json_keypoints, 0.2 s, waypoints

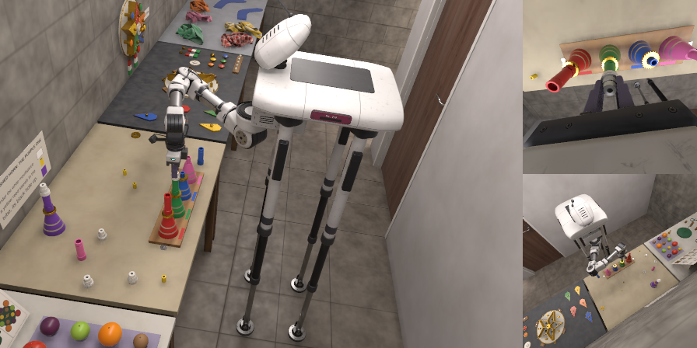R 497 184 231, 0 0 -100, 10 -99 0, 23. Base. Camera 179 1418 1301, 0 -77 -63, -99 -10 12
{"arm": {"points": [496.9, 184.1, 351.1, 494.5, 205.1, 231.0, 498.9, 162.0, 231.2]}, "base": [0.0, 0.0, 0.000]}

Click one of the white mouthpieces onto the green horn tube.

{"arm": {"points": [495.9, 183.9, 348.3, 492.4, 217.8, 228.2, 499.3, 149.2, 228.4]}, "base": [0.0, -0.6, 0.000]}
